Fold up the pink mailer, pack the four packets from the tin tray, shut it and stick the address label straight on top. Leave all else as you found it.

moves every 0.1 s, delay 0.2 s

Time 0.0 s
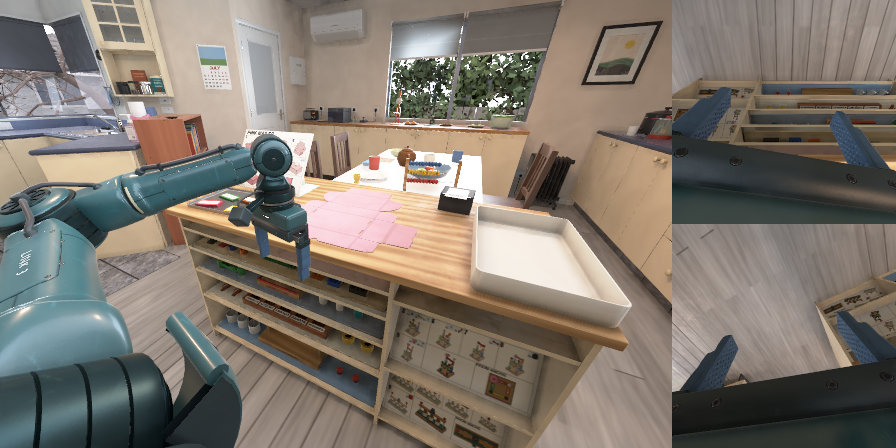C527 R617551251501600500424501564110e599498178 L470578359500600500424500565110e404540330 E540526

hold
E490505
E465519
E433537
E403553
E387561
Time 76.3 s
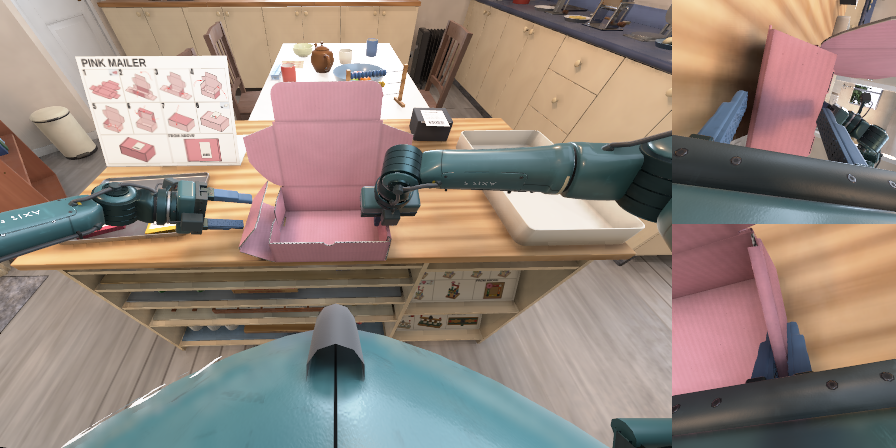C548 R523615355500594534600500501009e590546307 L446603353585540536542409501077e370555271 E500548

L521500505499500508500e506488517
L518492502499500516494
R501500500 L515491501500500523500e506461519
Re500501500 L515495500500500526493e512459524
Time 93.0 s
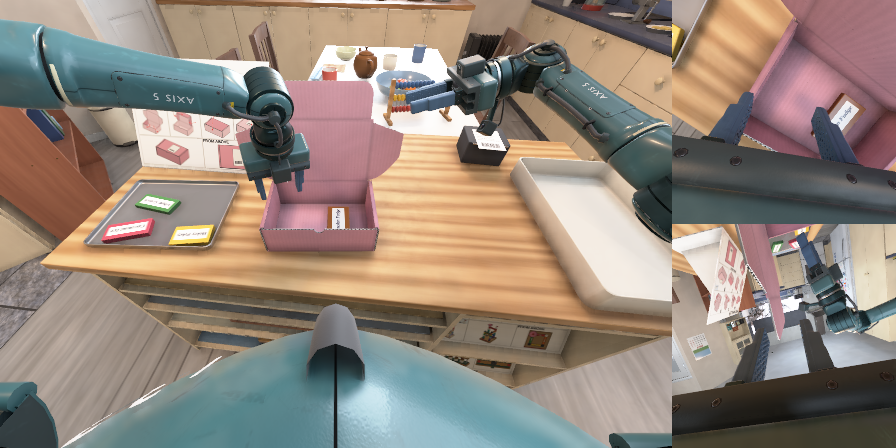C548 R532553375403525500500499400035e597551302 L460592356490597524590499543065e406518305 E500548

L446511494500459501500
L448514492500455501500
L448516491500453501500
L449517491500453501500
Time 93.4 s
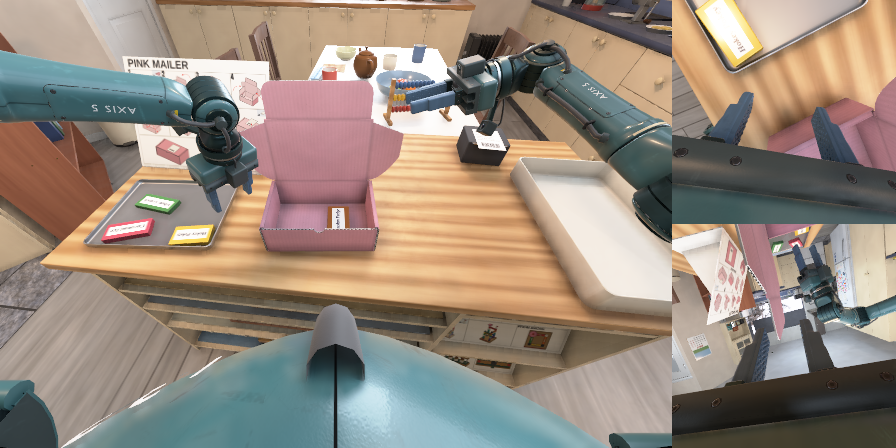C548 R532553375403526500500499400035e597551302 L438596354480597515558499581065e397519301 E500548

L454516492500457501500e483517491
L471510495500473501500
hold
hold
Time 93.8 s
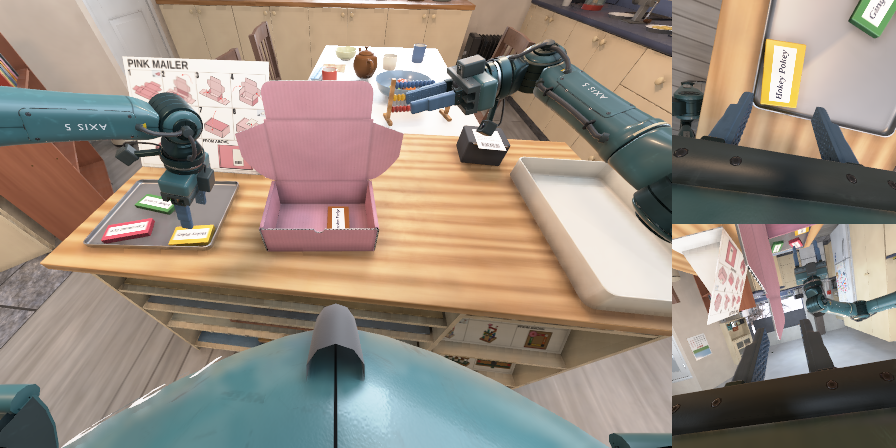C548 R532553375403526500500499400035e597551302 L416603350475597498493500600065e388526295 E500548

hold
L500500500
hold
L494510505
L484528513500499500500
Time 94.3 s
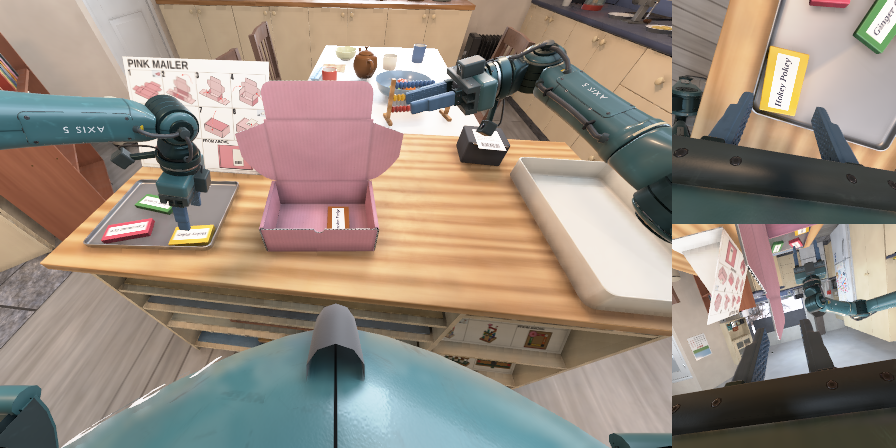C548 R532553375403526500500499400035e597551302 L416603350475597498493500600065e388526296 E500548

L482535514
L491529507
L498517502
L500506502
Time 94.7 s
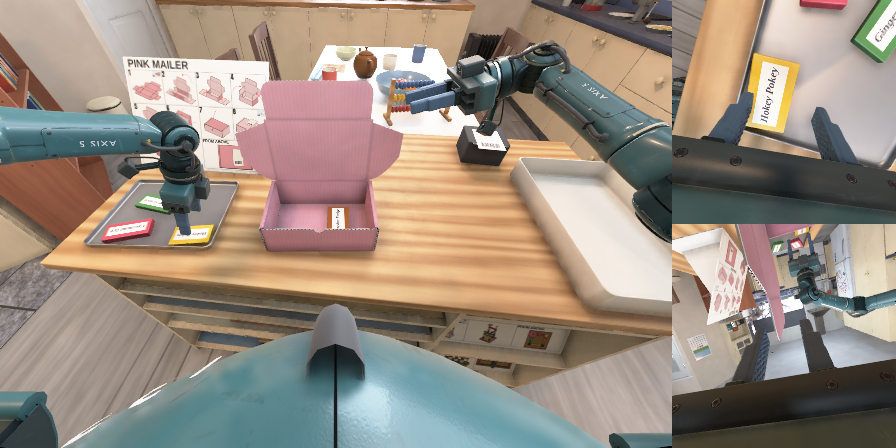C548 R532553375403526500500499400035e597551302 L410614355475597497492501600065e389533298 E500548

L500502506
L500502512
L499499511
L499494504
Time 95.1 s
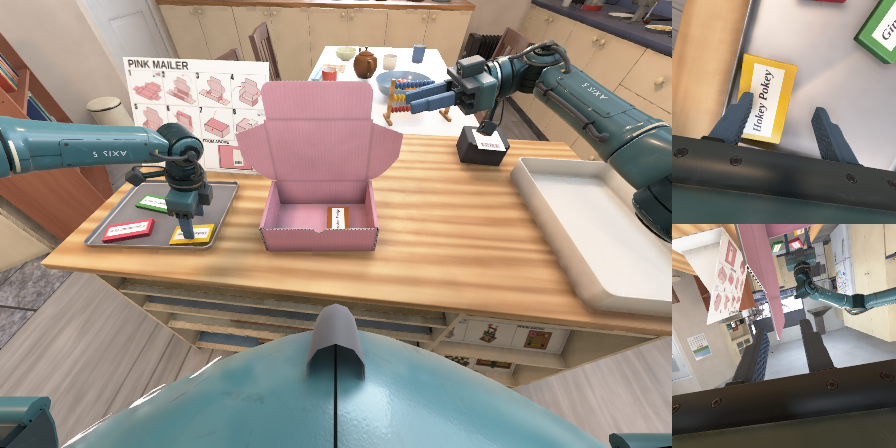C548 R532553376403526500500499400035e597551303 L410617356475597498492500600066e390534299 E500548

L500492493
L501495485
L501502485
L501508491
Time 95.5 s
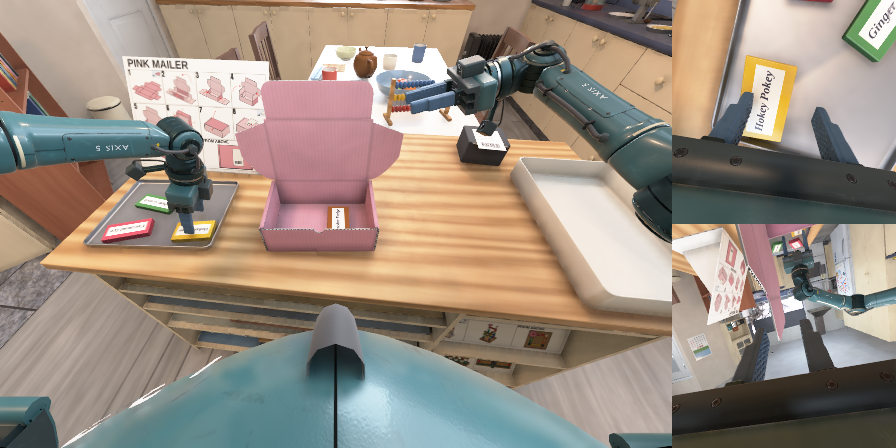C548 R532553376403526500500499400035e597551302 L410615356475597498492500600065e389532298 E500548

L500511497
L500511500
L500508500
hold
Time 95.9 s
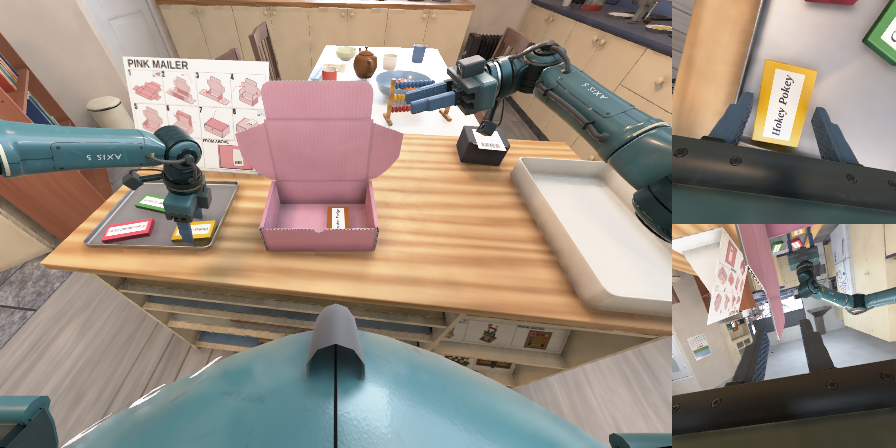C548 R532553376403526500500499400035e597551302 L411618353475597498492500600065e389534298 E500548

hold
L500500500500500500474
hold
hold
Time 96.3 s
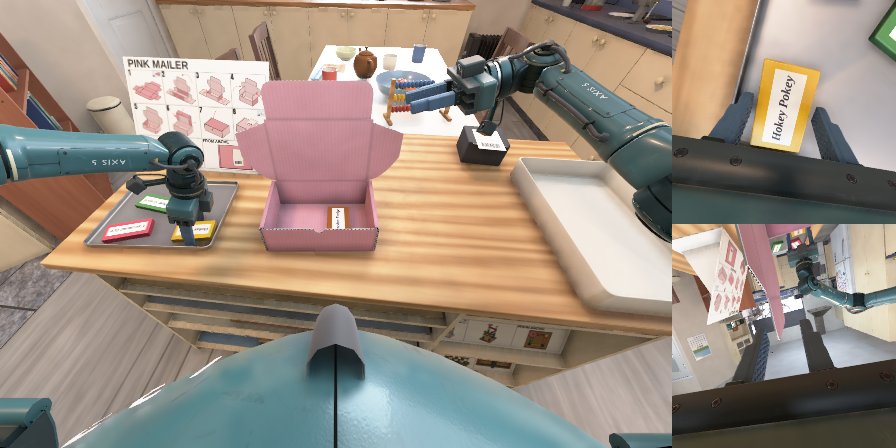C548 R532553375403526500500499400035e597551302 L411620353475597498492500600065e389535298 E500548

hold
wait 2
L500499500
L500493500
L500485500
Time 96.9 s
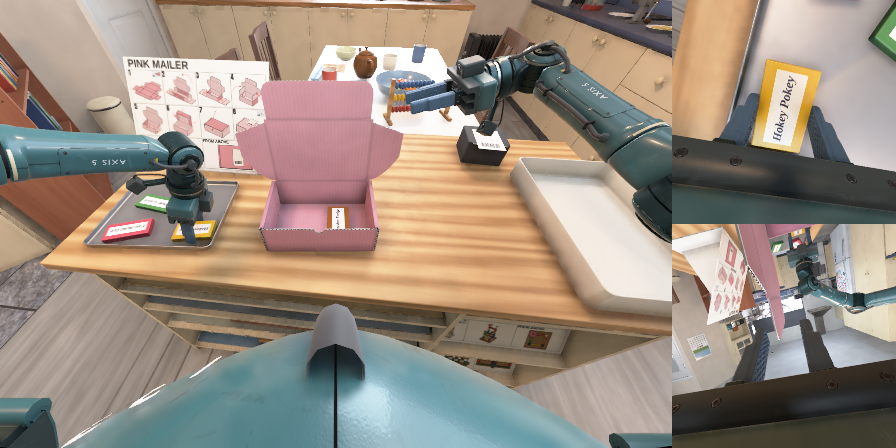C548 R532553375403526500500499400035e597551302 L411620353475597498492500600053e389534298 E500548

L502473501
L504465501e499483496
L504476500e501486498
L501492500
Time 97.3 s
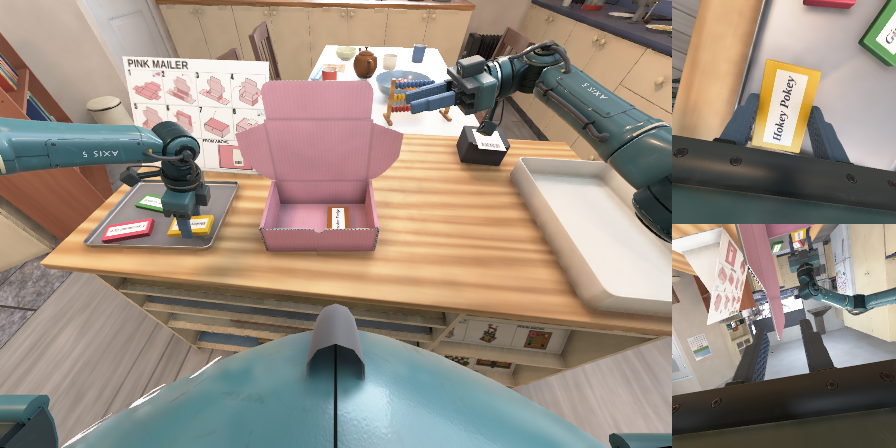C548 R532553375403526500500499400035e597551302 L411613353475597498492500600053e388532297 E500548

hold
hold
L516482501500507500500
L532466503500516500500
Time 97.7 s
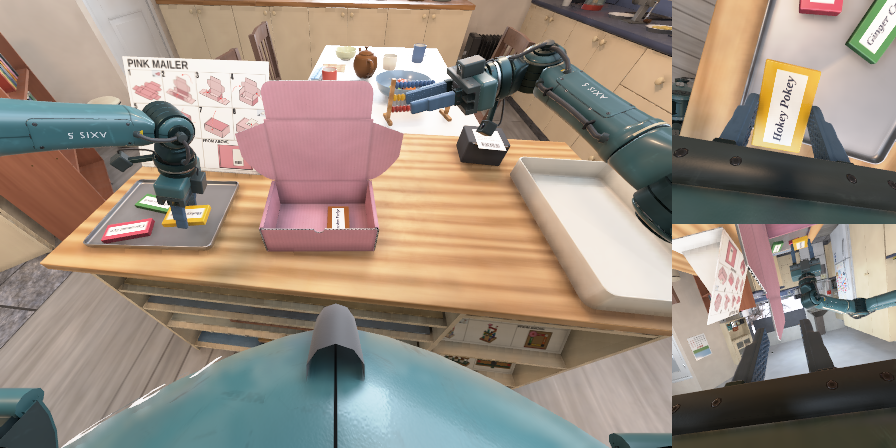C548 R532553375403526500500499400035e597551302 L412607353475597498492500600053e388528296 E500548

L541470505500530500500
L545484505499542499500
L547491505499546499500
L549492506500546499500e515493509
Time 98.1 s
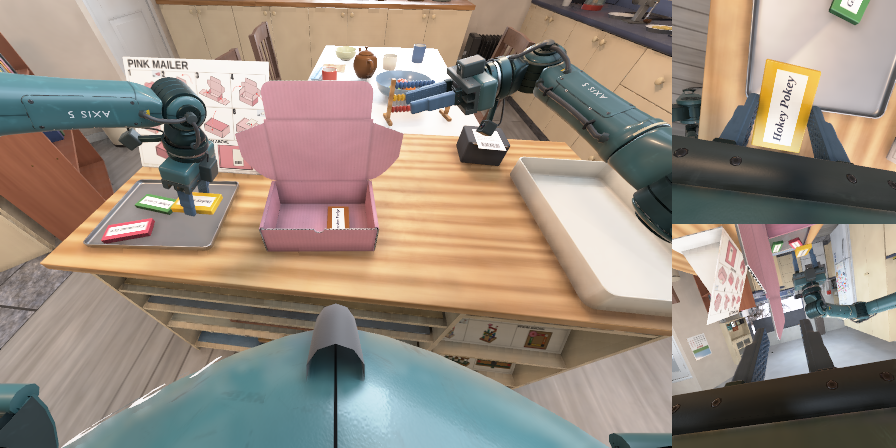C548 R532553376403526500500499400035e597551302 L426596355476597507527500596053e392523299 E500548

L551494506500546499500e517494510
L552496506500544499500e518498511
L557499506500540499500e524502515
L561503506500535499500e531504518
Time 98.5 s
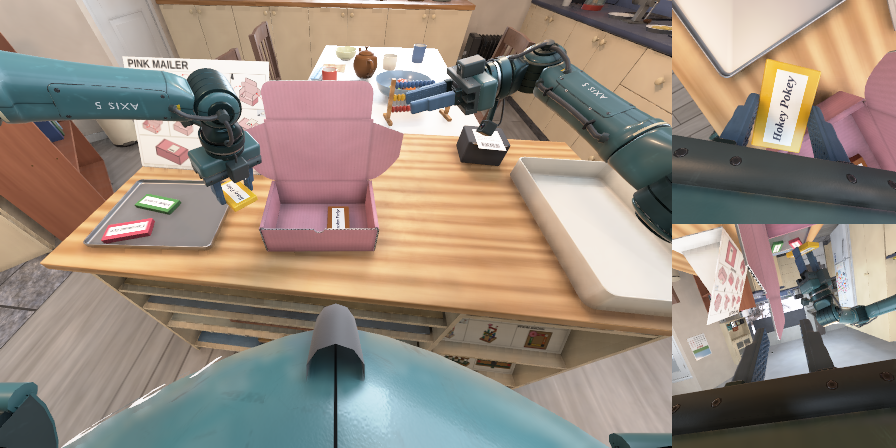C548 R532553376403526500500499400035e597551302 L448592357486597521583500556053e400521303 E500548

L559515506500531499500
L549529505500525499500
L528546503500514499500
L509556501
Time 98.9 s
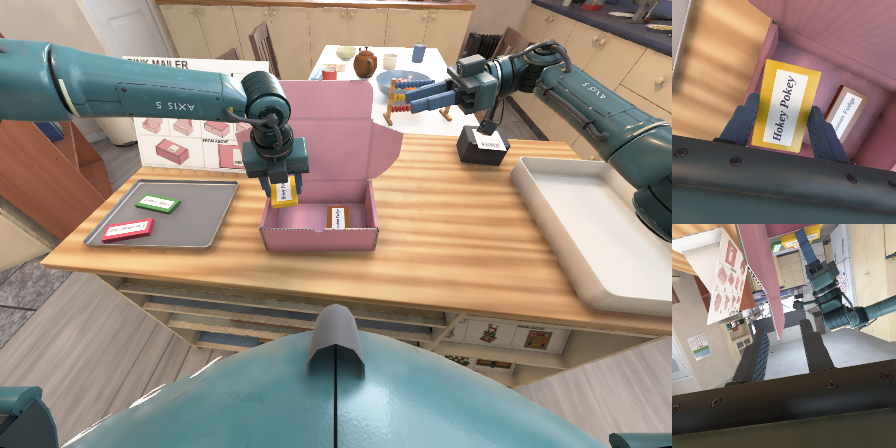C548 R532553376403526500500499400035e597551302 L474597360499597526600500507053e414525311 E500548

L500546501
L499529500501500500500
L499515499
L499507500500500500511
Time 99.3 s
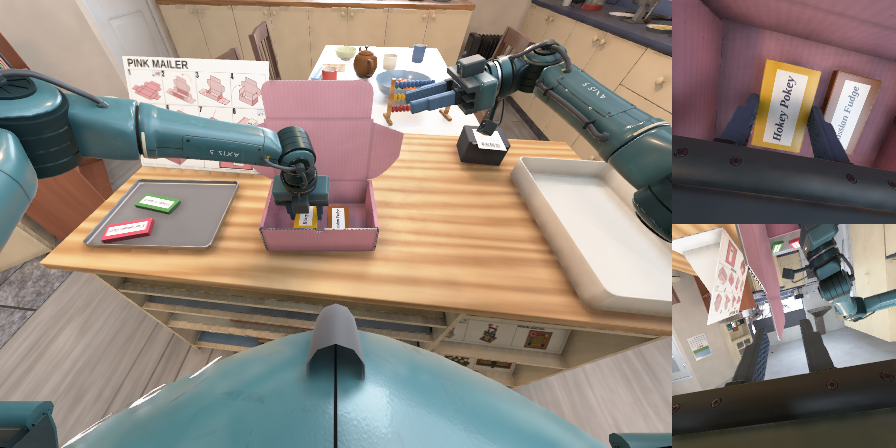C548 R532553375403526500500499400035e597551302 L479616361501597526600499499053e418536314 E500548

hold
L499501500
hold
L500496500
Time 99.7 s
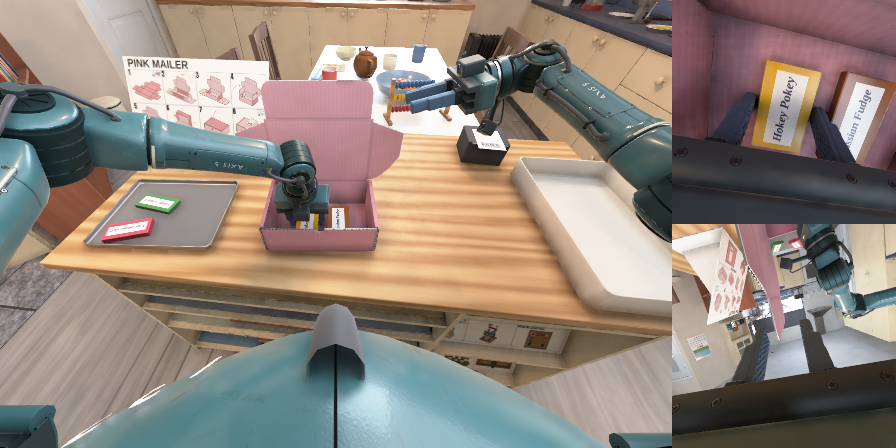C548 R532553375403526500500499400035e597551302 L479619361501597526600499499064e418537314 E500548

L500474498e498482498
L498450497500499500500
L494440496500498500500
L487445494499496500495
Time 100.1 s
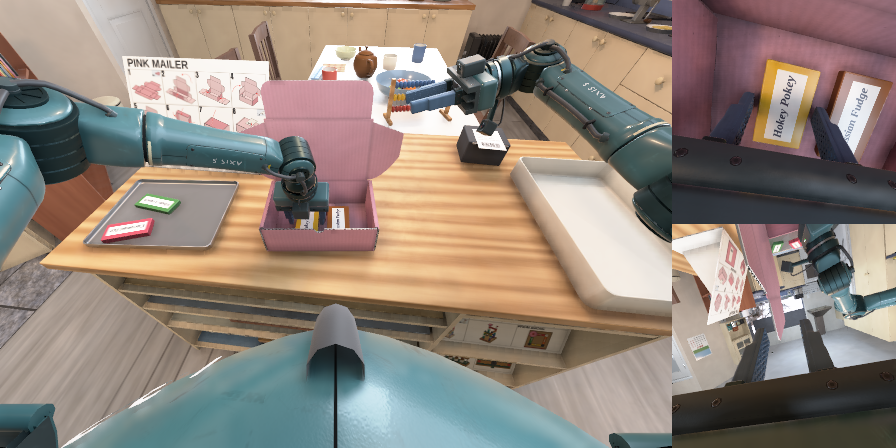C548 R532553375403526500500499400035e597551302 L479615360501597526600499499064e418534313 E500548

L467464494500485501500
L448485495500474501492
L439497498500471500500
L437502501500471500500e469498481
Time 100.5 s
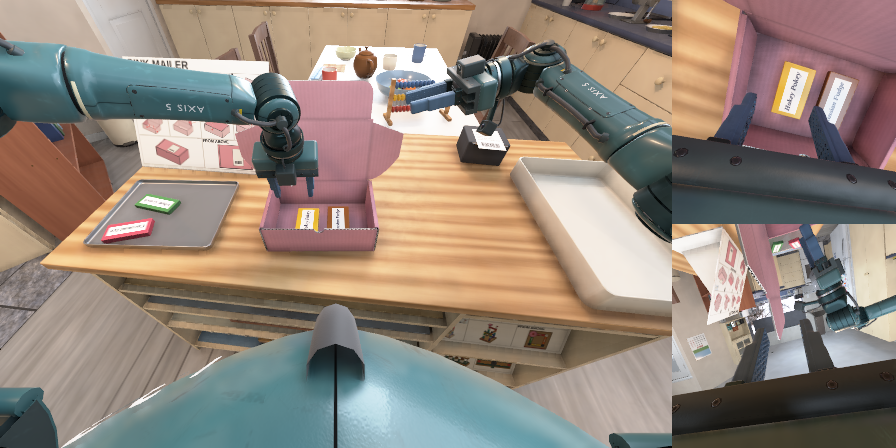C548 R532553376403525500500499400035e597551302 L468592357497596526599499515055e405521306 E500548

L438506506499474501500
L441507512499477501500
L441510516500479501500
L441511517500479501500
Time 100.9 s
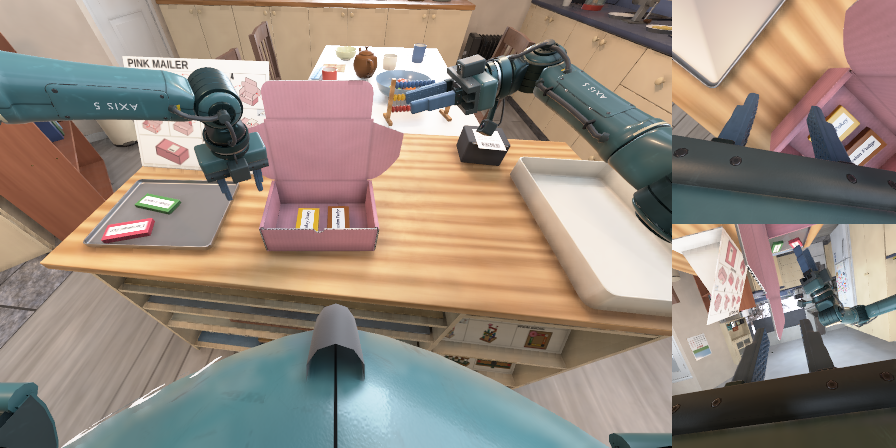C548 R532553376403526500500499400035e597551302 L441593359487597522584499554054e393522299 E500548

L443510517500479500500
L443510518500479500500e494508497
L442510518500479501500e498508500
L443510518501479501500e502510505
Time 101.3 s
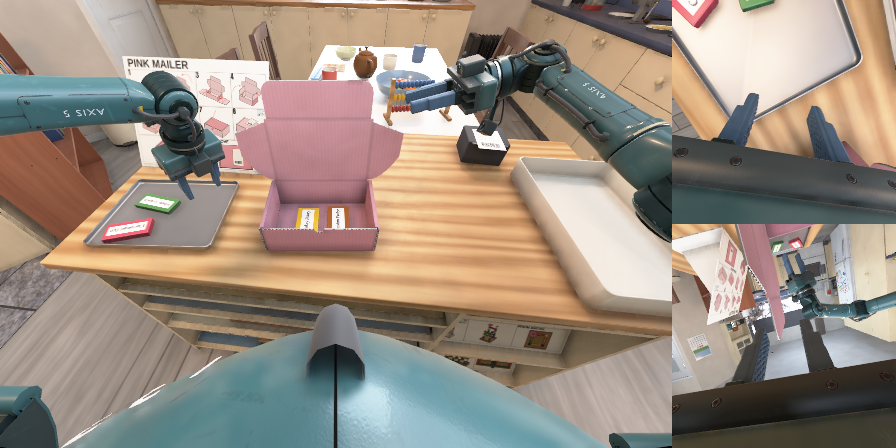C548 R532553376403526500500499400035e597551302 L414598367481597516562499579054e388527296 E500548

L443511519501479500500
L448510517500481500500
L468506510500488501500
L491501504
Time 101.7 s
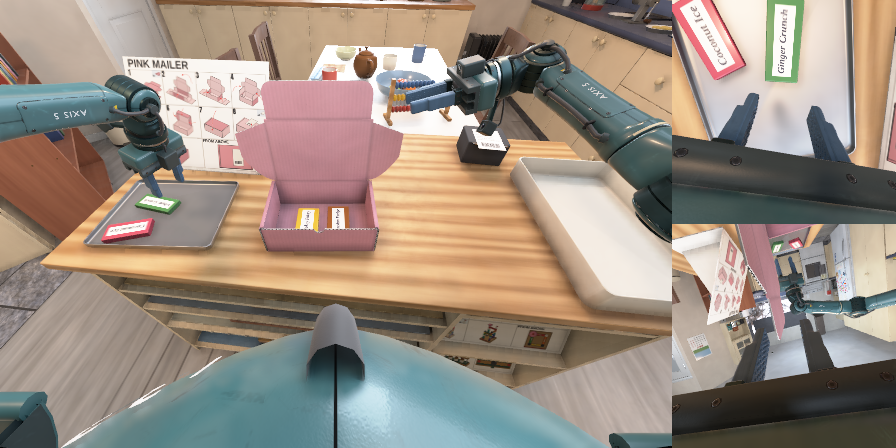C548 R532553376403526500500499400035e597551302 L388603374477597508534500594054e391533299 E500548

hold
hold
hold
hold
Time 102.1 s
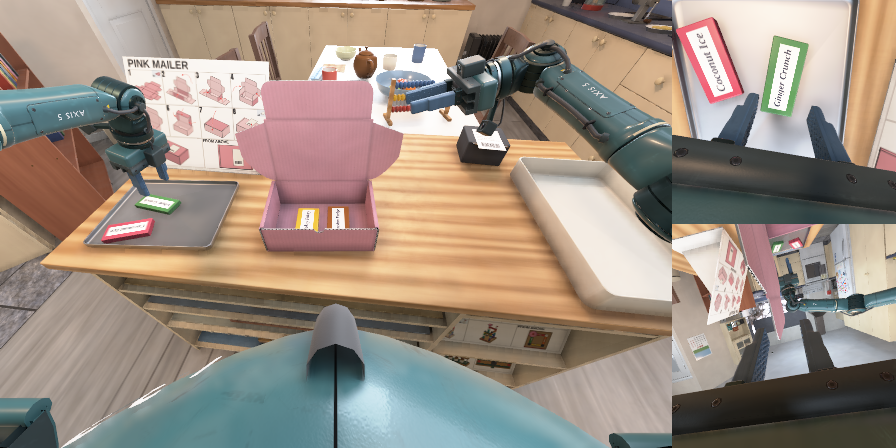C548 R532553376403526500500499400035e597551302 L383603376476597507527500596054e391534300 E500548

L490519502500500500503
L481537503500499499500
L483539503
L491530502
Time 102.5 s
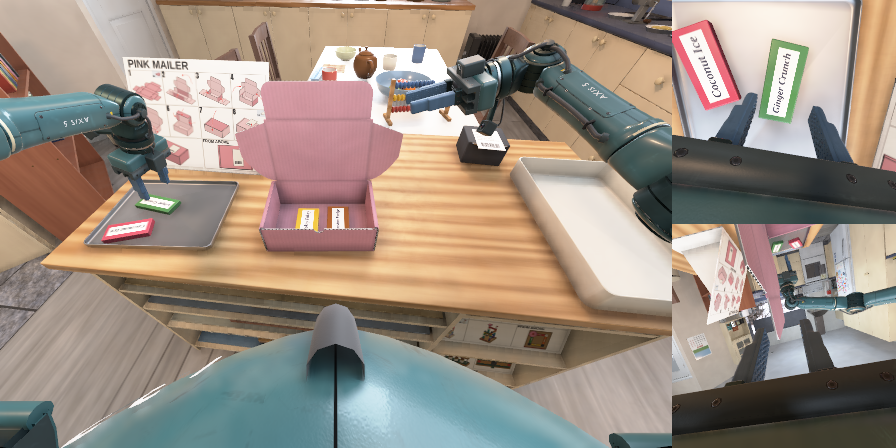C548 R532553376403526500500499400035e597551302 L379611377476597506526500596057e393539302 E500548

L497516501
hold
hold
L500500500500500500474
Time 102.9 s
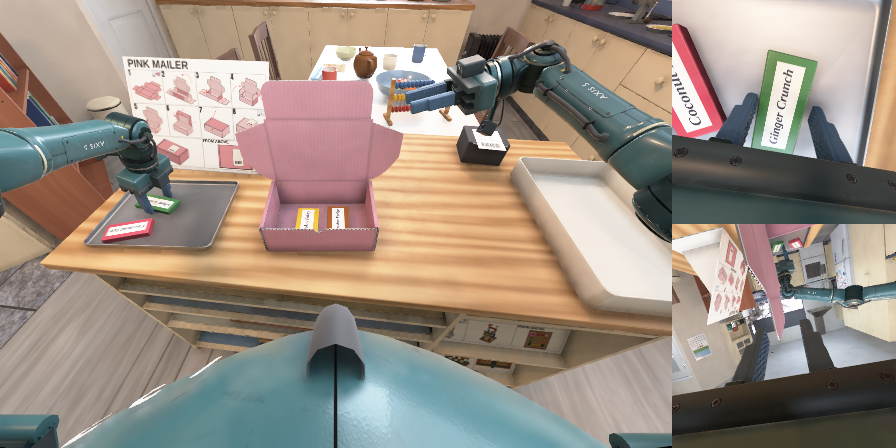C548 R532553376403526500500499400035e597551302 L376620377476597507526500597057e395544303 E500548

hold
hold
hold
L500499500
L500493500
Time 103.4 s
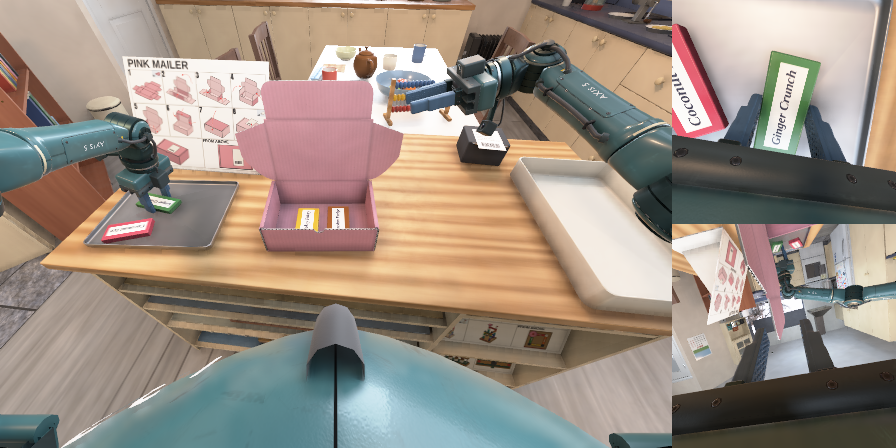C548 R532553376403526500500499400035e597551302 L376620377476597507526500597047e395544303 E500548

L500485500
L502472499
L503465499
L503476499
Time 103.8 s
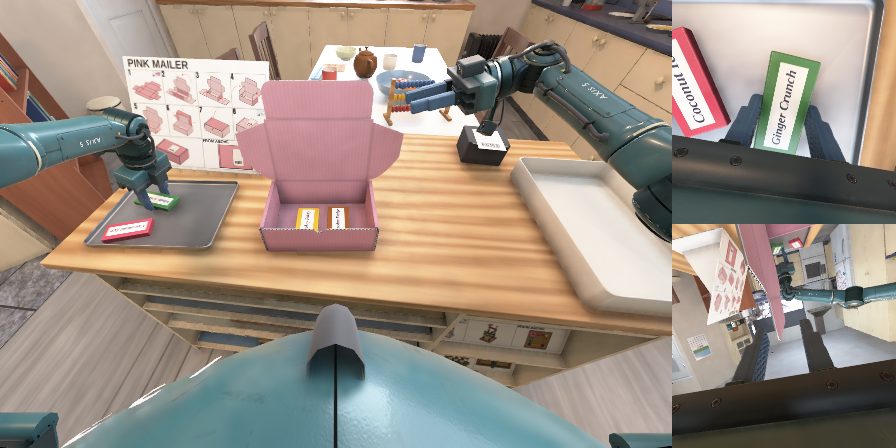C548 R532553375403526500500499400035e597551302 L377615377476597507526500597047e393540302 E500548

L501492500
L500500500500500501500
hold
hold
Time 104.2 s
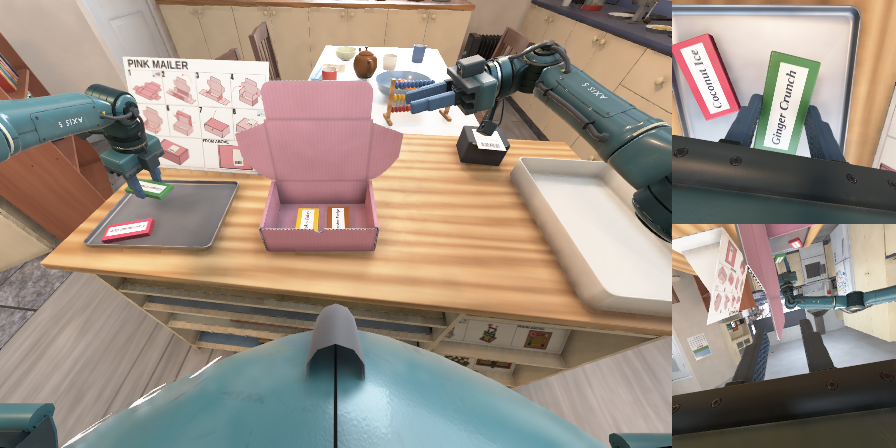C548 R532553375403526500500499400035e597551302 L377607377476597507526500597047e392537301 E500548

L519482494500502500500
L539468488500506500500
L552472484500513500500e491476488
L557486483499520500500e495482491
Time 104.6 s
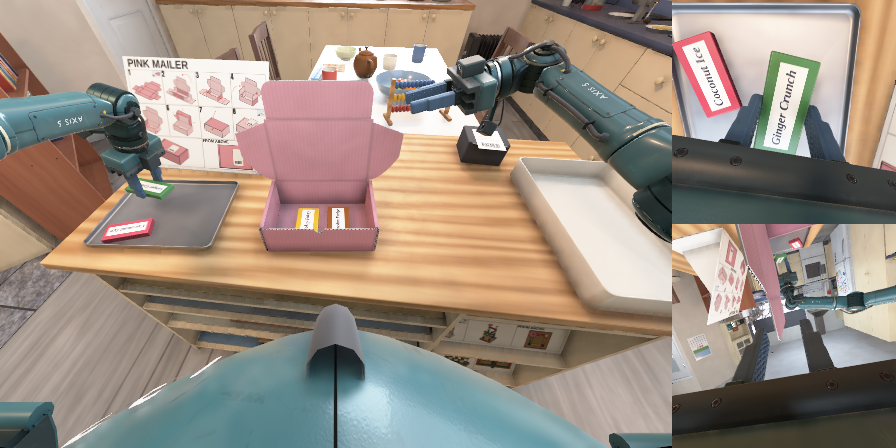C548 R532553375403526500500498400035e597551302 L381604376476597507527500596047e391535299 E500548

L559493482499524500500e498487495
L560494482499525499500e500490497
L561494482500525499500e504491501
L561495482500525499500e508492505
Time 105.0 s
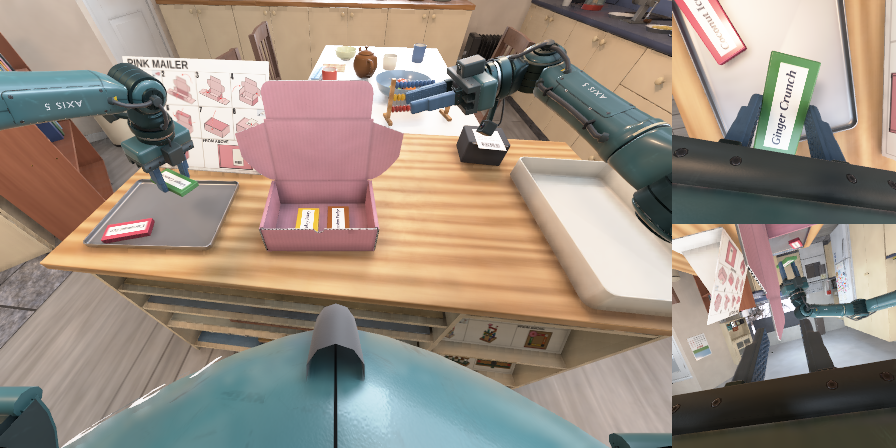C548 R532553375403526500500499400035e597551302 L405596369478597514553500585047e388526295 E500548

L561495483499525500500e512493508
L561496484499524500500e517494512
L562497487499523499500e522495515
L563498491500522499500e528496518
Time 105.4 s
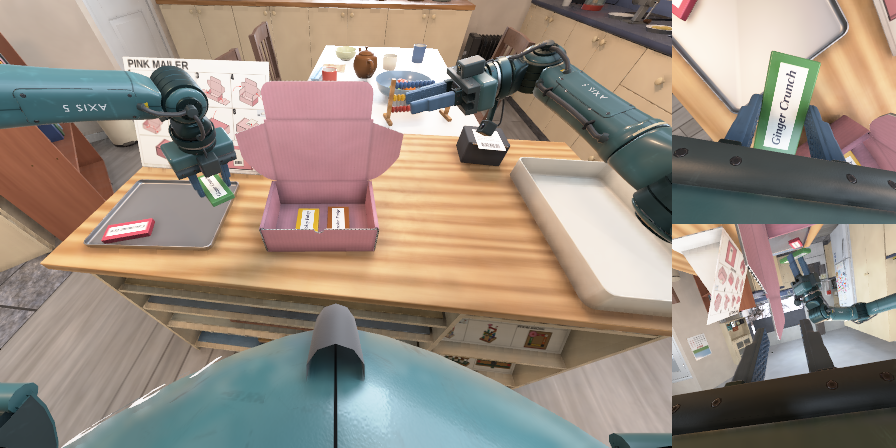C548 R532553376403526500500499400035e597551302 L433593361485597521581500559047e391523298 E500548

L563499497500519499500e535499521
L563501501500516500500e540500521
L563502504500515499500e544502520
L563503505500515499500
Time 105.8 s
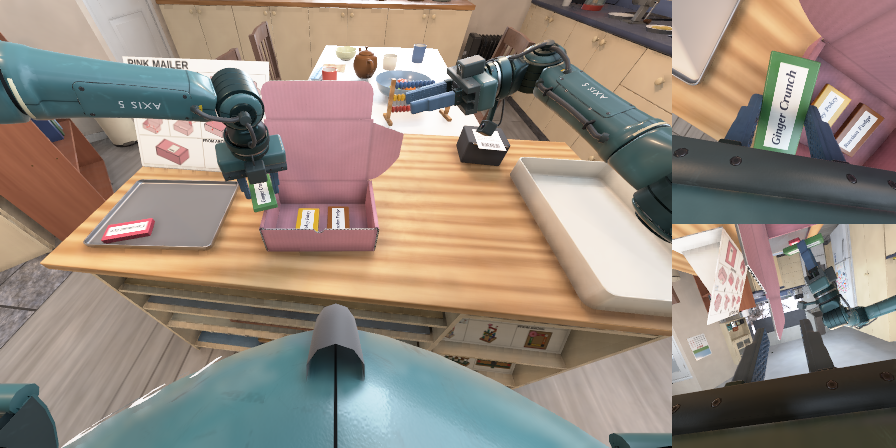C548 R532553376403526500500499400035e597551302 L464592357493597525596500527047e409521308 E500548

L560509506500515499500
L554519505500514500500
L534537503501509500500
L514551502501503499500
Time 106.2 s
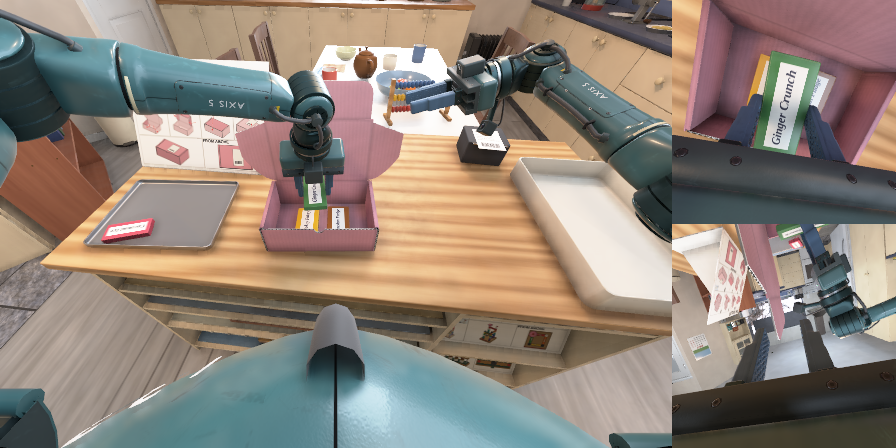C548 R532553376403526500500499400035e597551302 L491595360499597525600500504047e429526315 E500548

L503544501
L499527500
L499514500
L499507500500500500511
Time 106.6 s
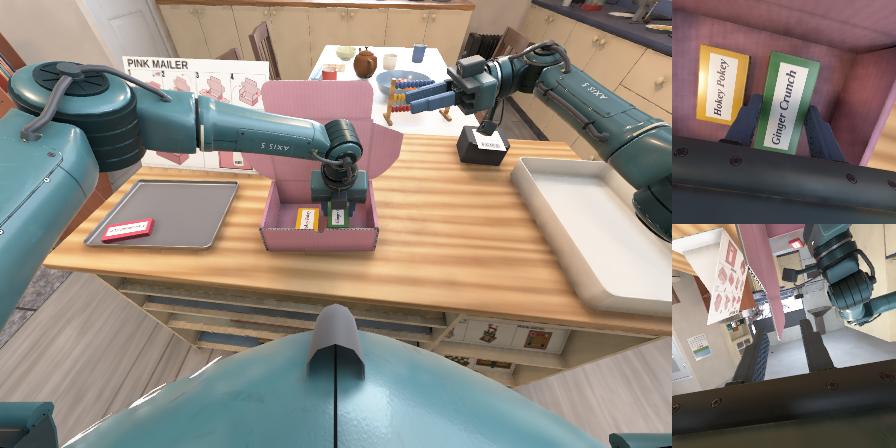C548 R532553375403526500500499400035e597551302 L498613360501597525600499499047e434536316 E500548

L499503500
hold
hold
L500496500
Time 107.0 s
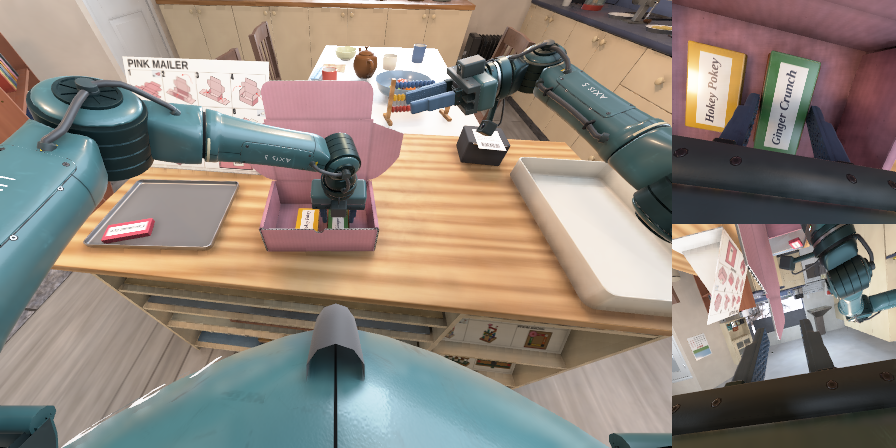C548 R532553376403526500500499400035e597551302 L497616360501597526600499499058e434537317 E500548

L499473498
L497448496500499500500e490467495
L485444496500494500500
L470454496500488501500
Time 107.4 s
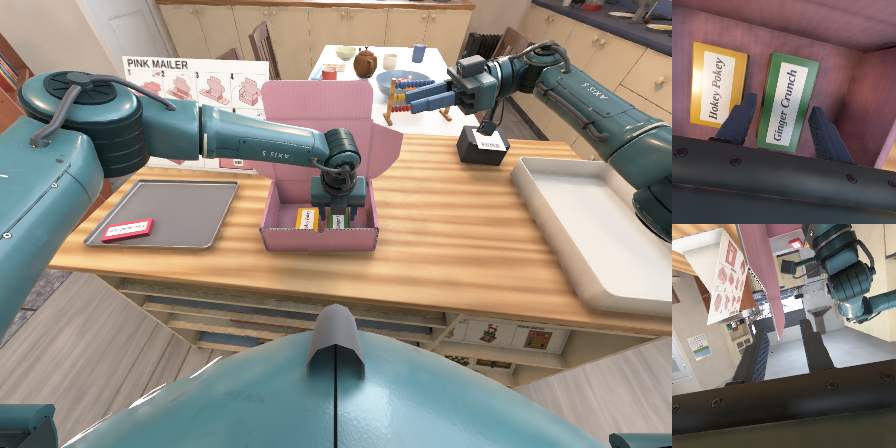C548 R532553375403526500500499400035e597551302 L497608360501597526600499499058e432529316 E500548

L452474498500482501500
L439491500500477500497
L434500501500475500500
L434501500500474501500
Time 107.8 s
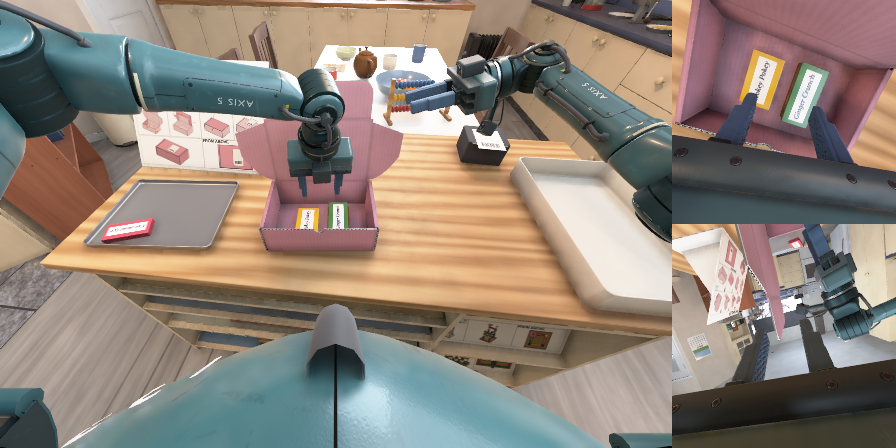C548 R532553376403525500500499400035e597551302 L481591358495597526598499520057e417521311 E500548

L434502499499474501500e464497482
L434503499499473501500
L435505499500472501500
L435508499500472501500
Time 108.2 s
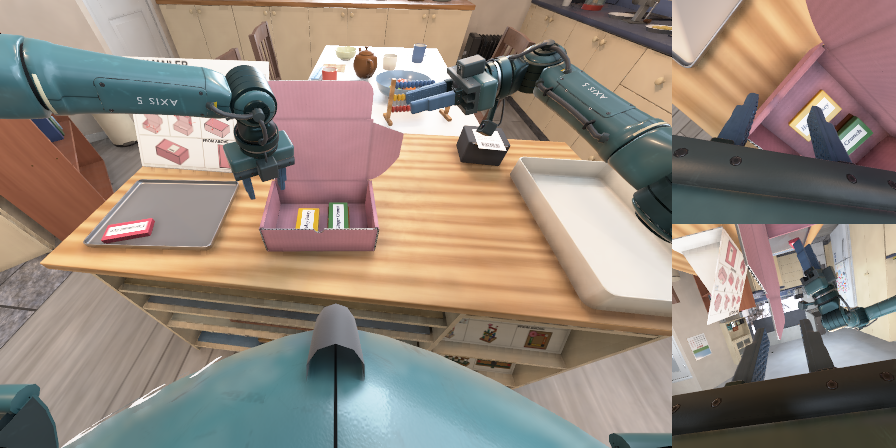C548 R532553376403525500500499400035e597551302 L452592358486597521582499557055e400520303 E500548

L435509498500472501500
L436510498500472501500
L435510498500471501500e480506483
L436510498500472500500
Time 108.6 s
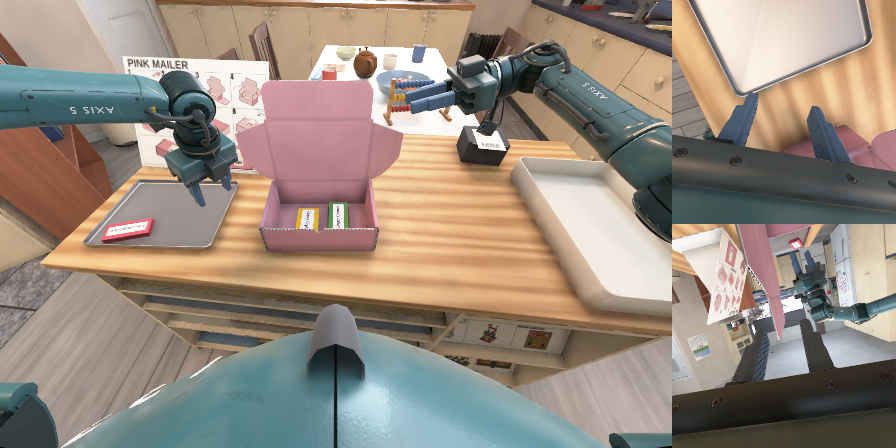C548 R532553375403526500500499400035e597551302 L423596357478597513550500586055e387524294 E500548

L436509498500472500500
L436510498500472501500
L436510499500471501500
L441509498500473501500
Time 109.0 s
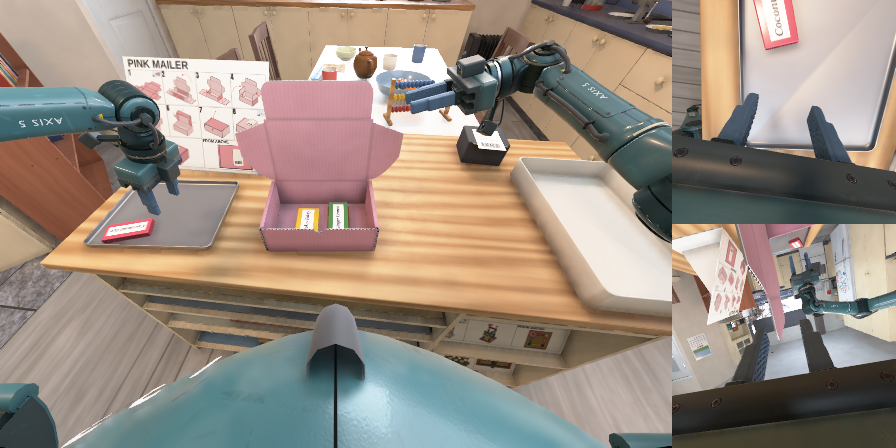C548 R532553376403526500500499400035e597551302 L398600356476597503514500599055e382527289 E500548

L464505498500484501500e496511497
Le498507499
L500500501
hold
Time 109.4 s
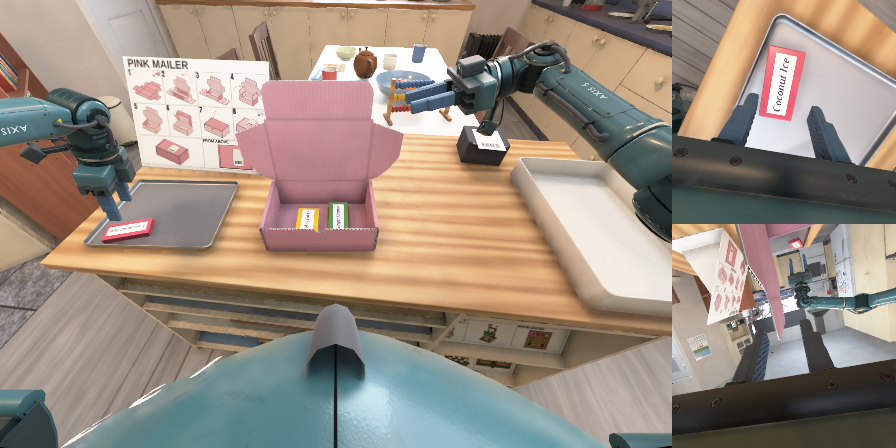C548 R532553375403526500500499400035e597551302 L373604355476597494477501597055e379533287 E500548

L500503500500500500503
L499519497
L497534495500499500500
L494532497
